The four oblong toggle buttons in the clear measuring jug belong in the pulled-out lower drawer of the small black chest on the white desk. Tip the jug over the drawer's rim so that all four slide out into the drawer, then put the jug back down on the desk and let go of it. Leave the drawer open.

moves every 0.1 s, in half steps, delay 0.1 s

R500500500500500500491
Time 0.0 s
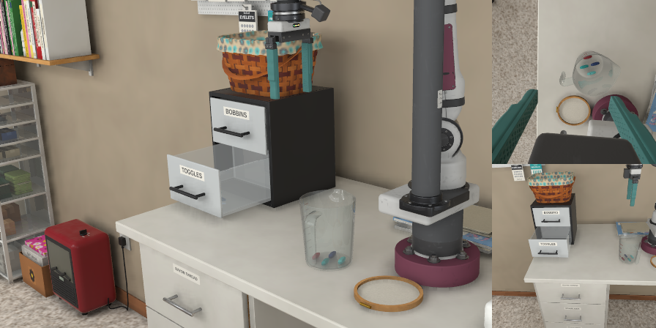C516 R520565595500600500576500565080

R496510497498498496500
R491526491497496490490
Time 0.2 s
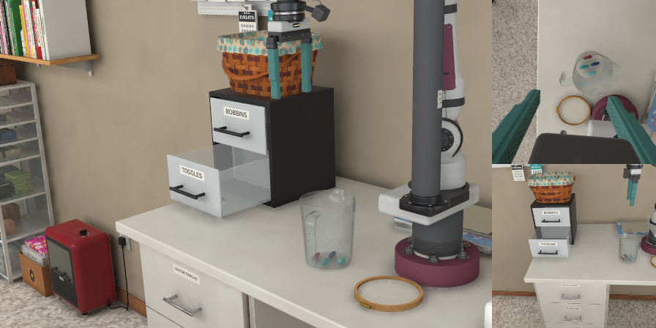C516 R520566595501600499575500566071

R477548479492492487500
R464564466488488485494
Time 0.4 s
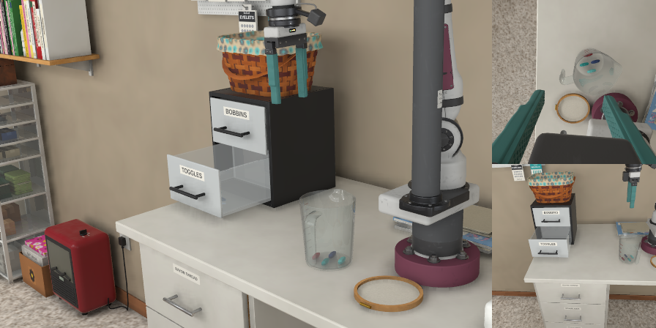C516 R519569594504600498574498567065

R454574455484486484500
R449578450482486484495
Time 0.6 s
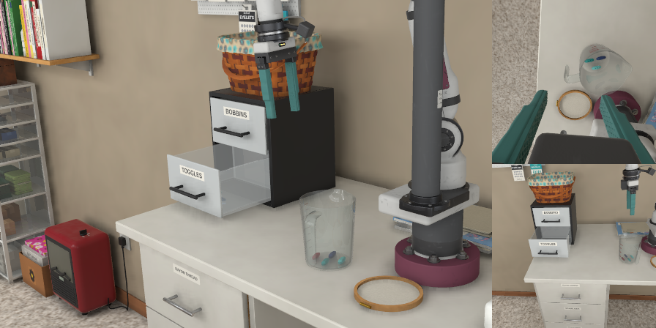C516 R513578589512599493570497571059

R451584450480486486500
R460592457480486486494
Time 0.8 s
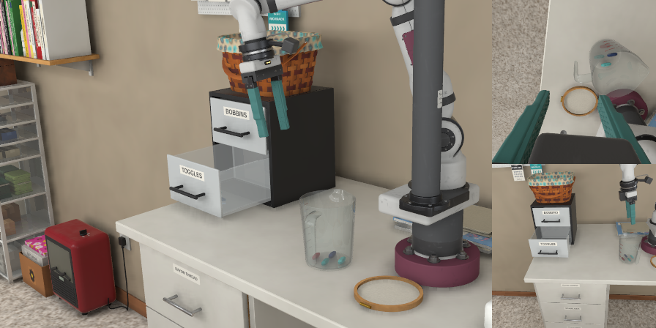C516 R508587583519597487566497575054

R476598469480484484500
R494604481481484480494
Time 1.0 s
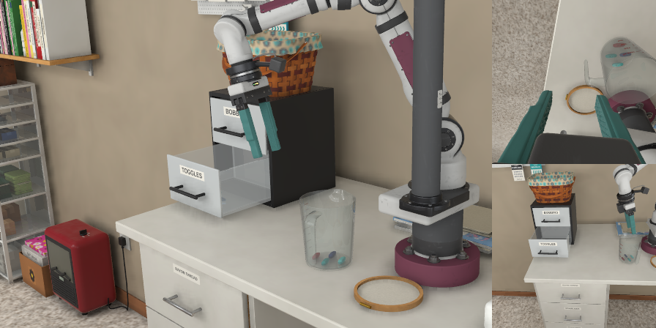C516 R506597580526595482562498579048

R515604492483482478500
R532602502485482476494
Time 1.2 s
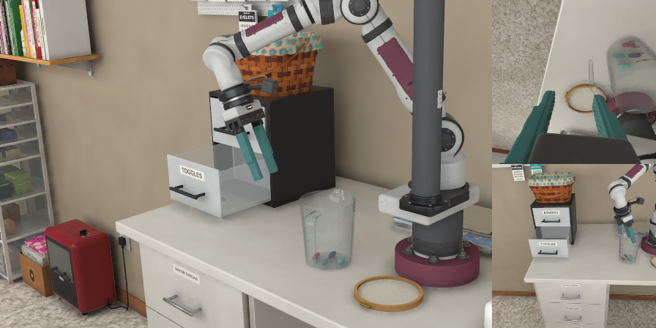C516 R507608579535591478556498583042

R545592507487484477500
R552580510490486481500
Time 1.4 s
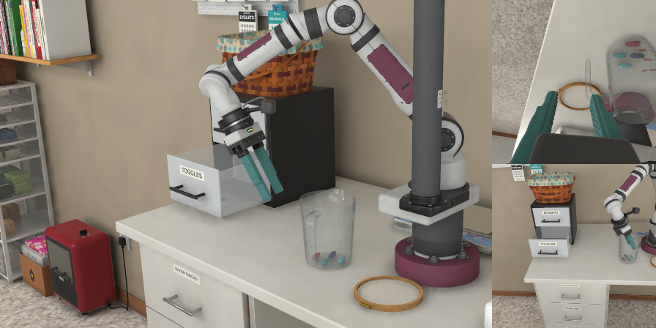C516 R511618579545586476551498586036

R545560507494490487500
R532542502497496492500
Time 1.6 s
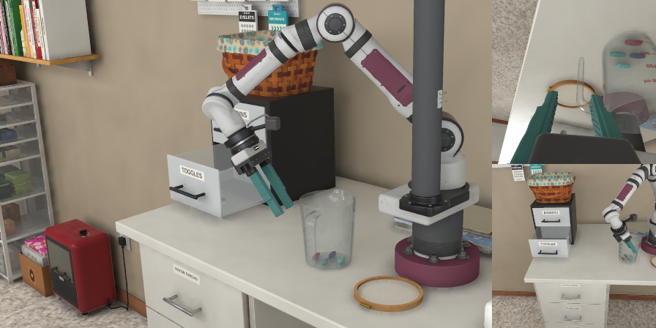C516 R516624580550583475548497588036

R520524500500498496500
hold
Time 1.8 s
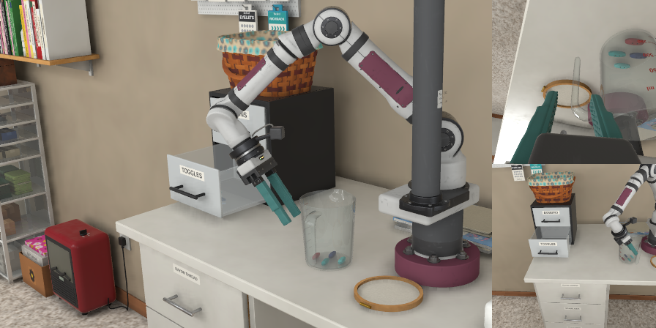C516 R519627580552582475547497588036

hold
hold
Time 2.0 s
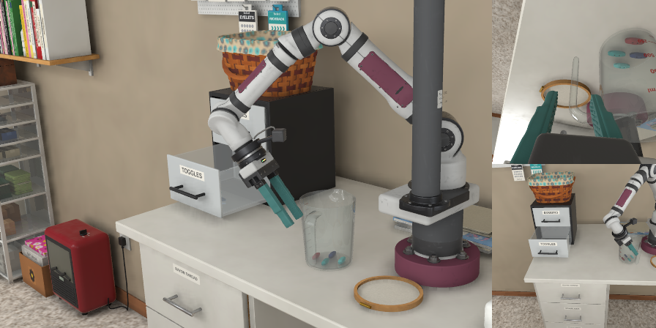C516 R519627580552582476547497588036

hold
R508512497
R515528492
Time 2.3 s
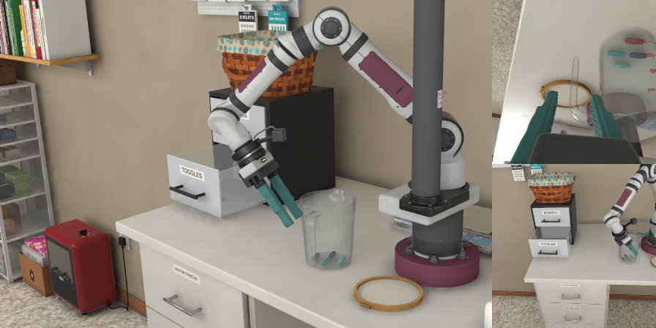C516 R519628580552582476547497588036

R527544487498502500500
R532554484
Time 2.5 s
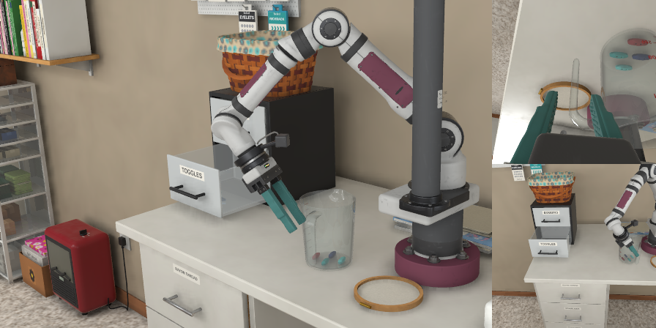C516 R522633579552582475547497588036

R534554486
R531546486
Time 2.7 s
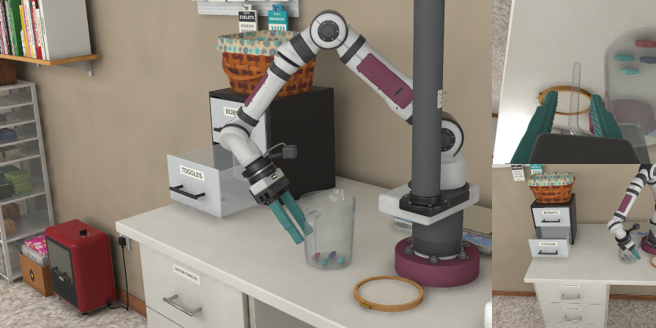C516 R526639577552582474548497588036

R523532489
R515522492
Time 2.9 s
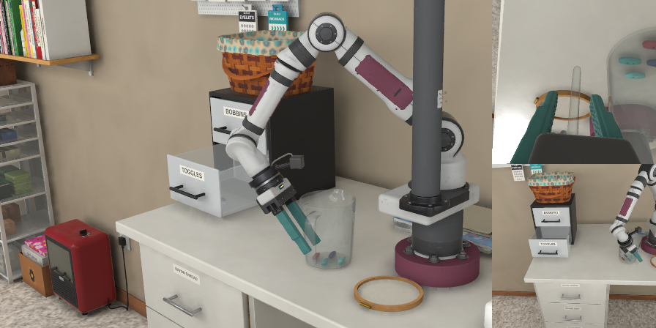C516 R528642576552582474547497588036

R508510497
hold
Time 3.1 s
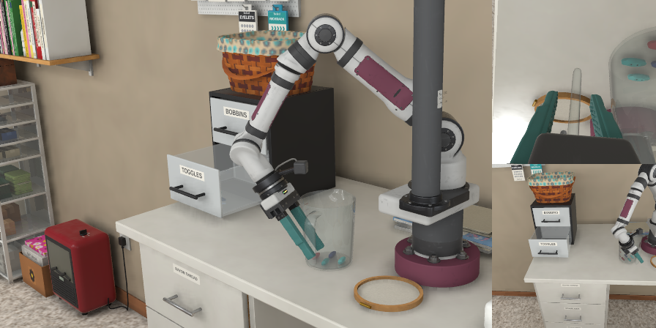C516 R529644575552582474548497588036

hold
R500500500500500500464
hold
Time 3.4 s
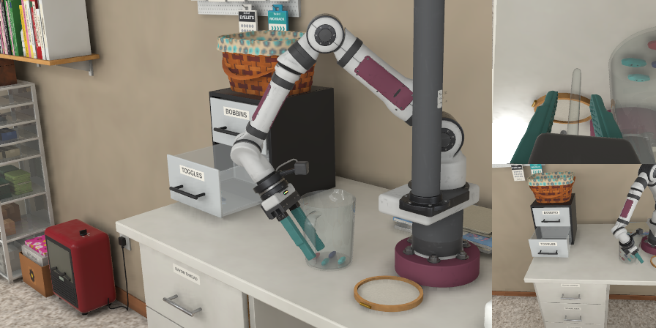C516 R529644575552582474548498588036

hold
hold
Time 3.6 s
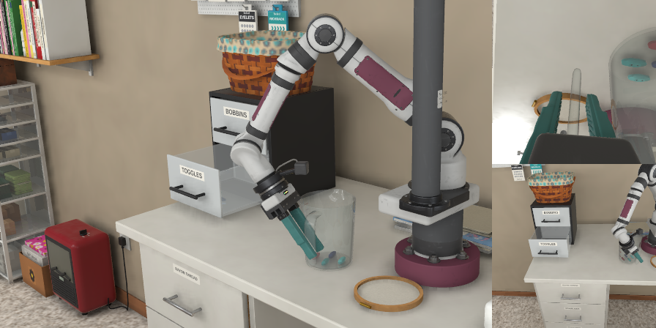C516 R529644575552582474548498588012

hold
hold
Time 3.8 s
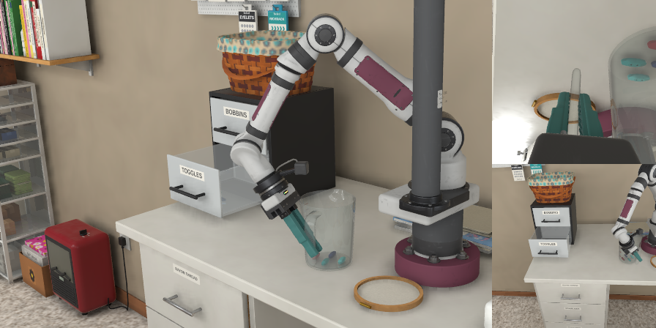C516 R529644575552582475548497588010

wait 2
R498484500500500502500
R492468503500500504500
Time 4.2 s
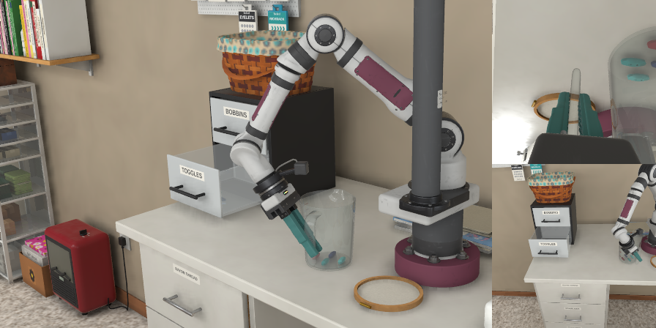C516 R529644575552582475548497588010

R478452517505498507500
R460446533511496511500
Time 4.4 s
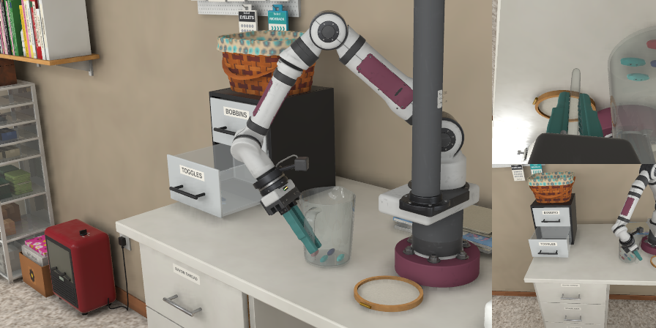C516 R528640576550583475548498588010

R441444548516494516500
R430446557519494520500
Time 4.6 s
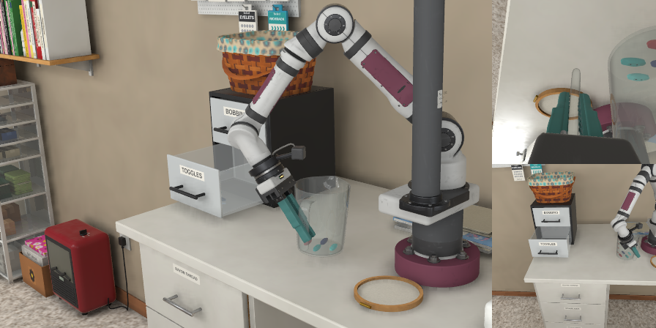C516 R523634580546586480546496589009

R425450564519492522500
R424452568521492522500
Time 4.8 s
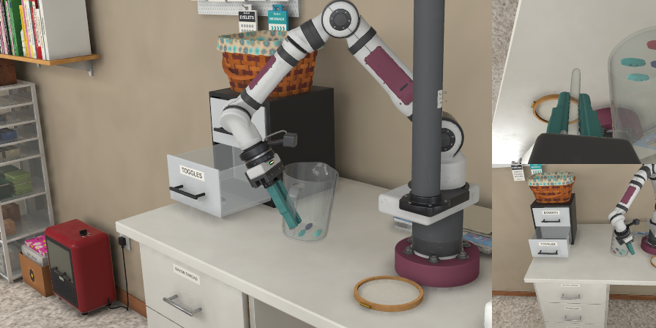C516 R516628586540591486545494589009

R424452568521494524500
R424454568521494524500
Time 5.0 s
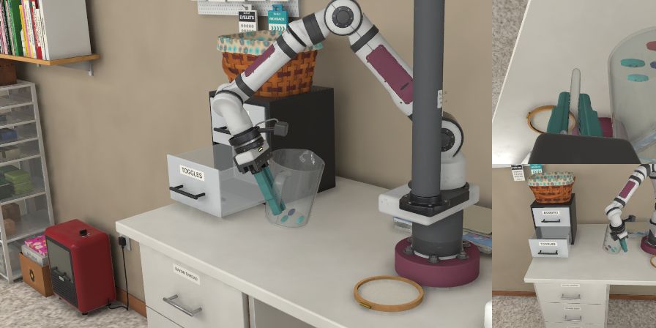C516 R508623593533594494542491590010

R424454570521494524500
R424454572521492524500
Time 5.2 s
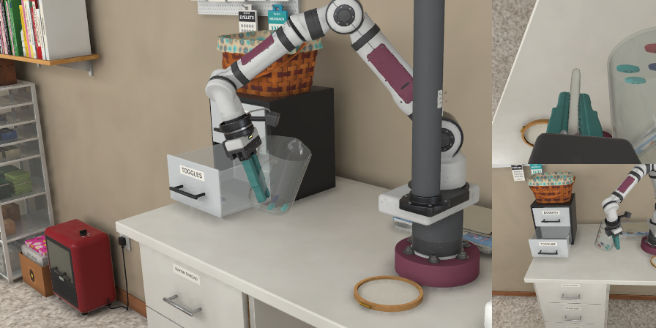C516 R500618600525597500542489590010

R423456574521492522500
R425460576521494522500
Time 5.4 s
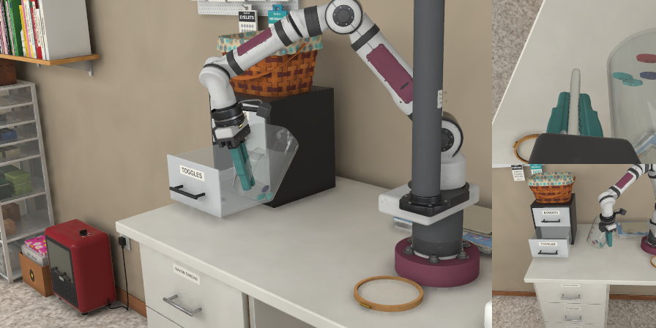C516 R492613607517598508540486591010

R425464580521494522500
R425468582521494522500
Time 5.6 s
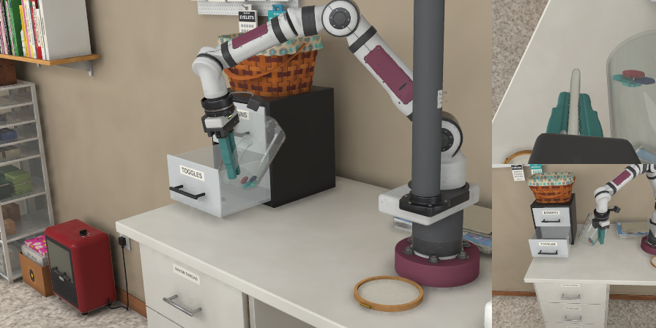C516 R485609615510598514540483590010

R428474587521496520500
R430480589520496518500
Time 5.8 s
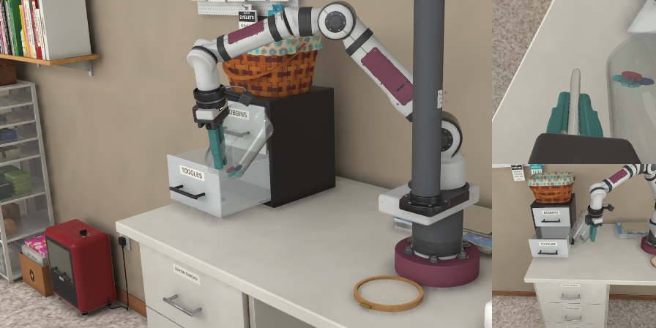C516 R477606623503598521539480590010

R435488593518496518500
R437494596518496518500
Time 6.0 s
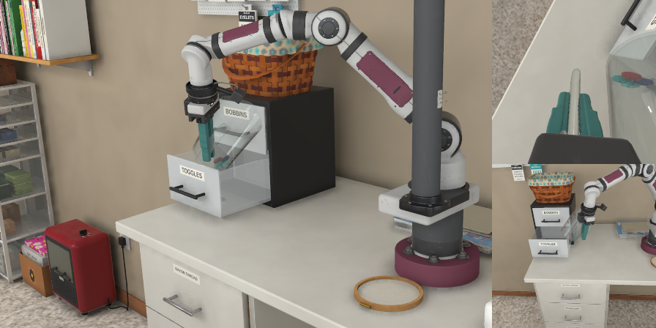C516 R471604633498596527539476589010

R442502600518498518500
R446508599516498518500
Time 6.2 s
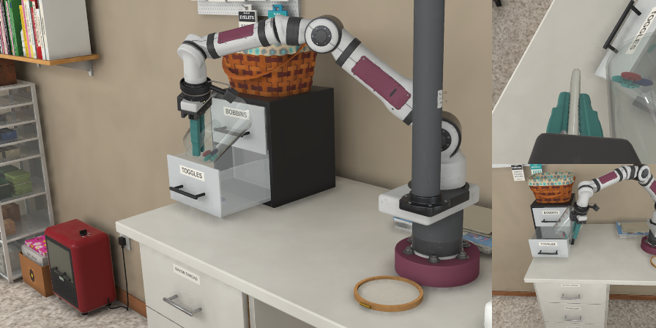C516 R464604642492594532539474588010

R450512601516498518500
R454516600516498518500
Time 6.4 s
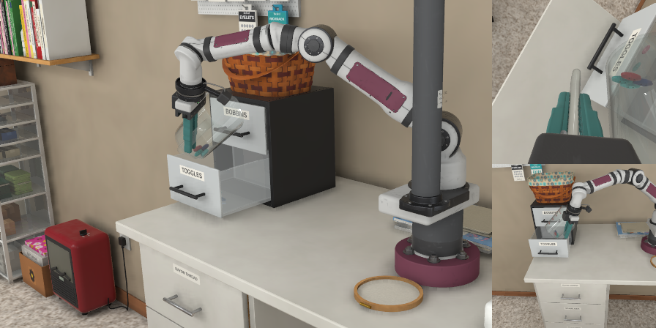C516 R459605652486592536541472587010

R461518591514500516500
R469516578512500515500
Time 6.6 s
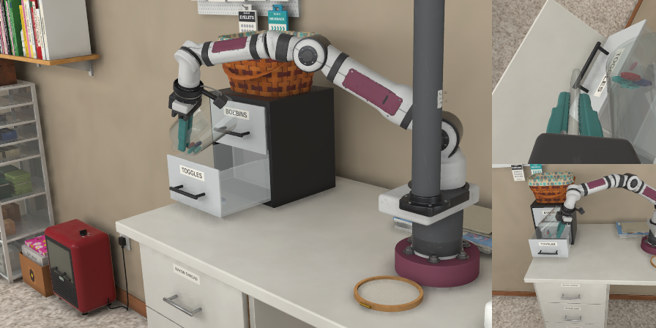C516 R455607662481589540542470586010

R477512557510498513500
R485508538507498509500
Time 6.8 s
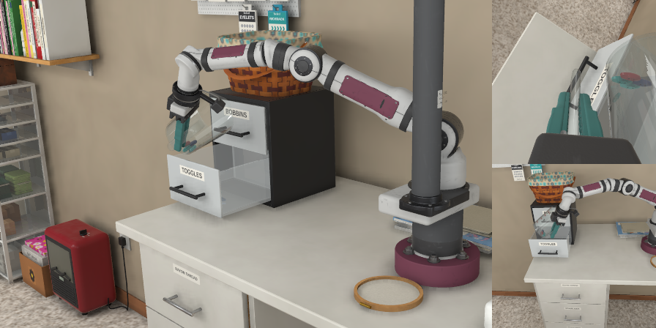C516 R452608670477587543543470585010

R491506521
hold
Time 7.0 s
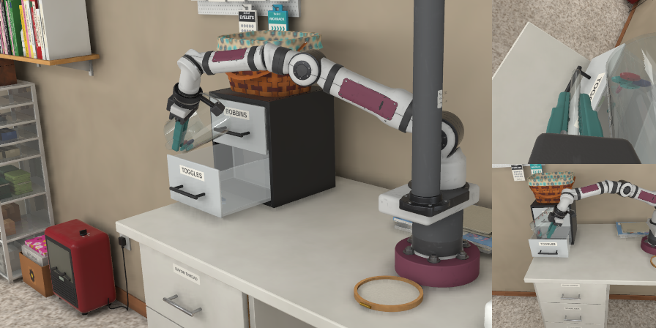C516 R451609673474586544543470585010

hold
R500498500502500500500
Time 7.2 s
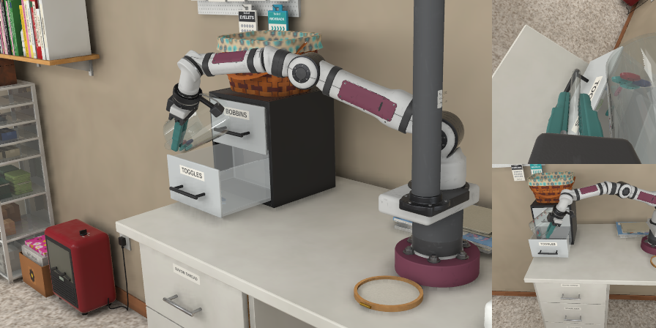C516 R451609674474586544544470585010

hold
hold
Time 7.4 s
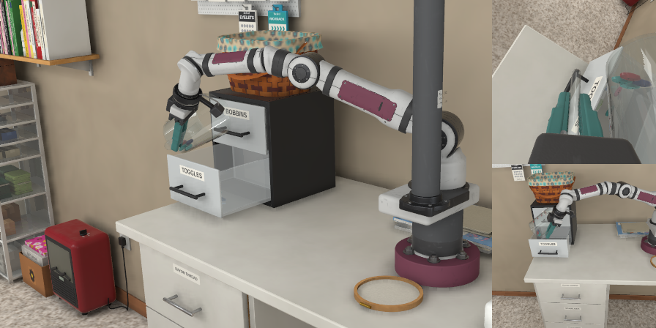C516 R451609674474585545544469585010

R495500509504504503500
R489500522509510509500
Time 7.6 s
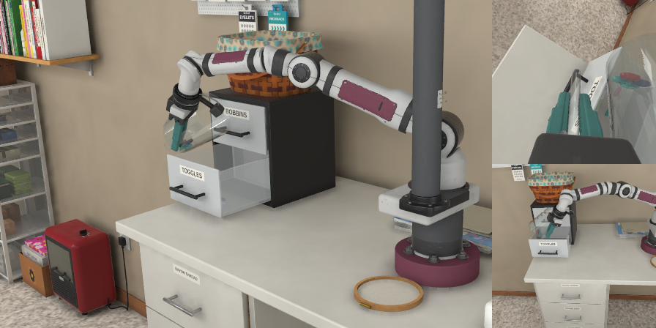C516 R451609674474585545544469584010

R482500534514516514500
R479500541518518518500
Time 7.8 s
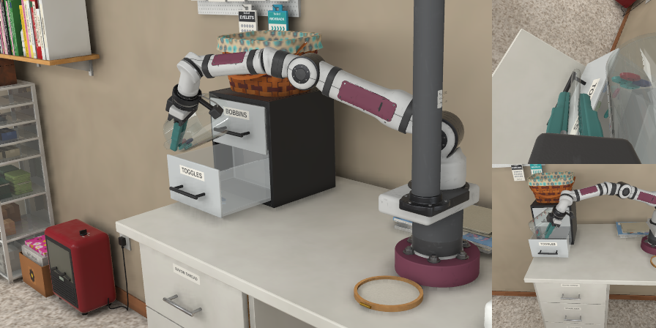C516 R449609676472583549549468581010

R479502543521520522500
R479500543523518523500
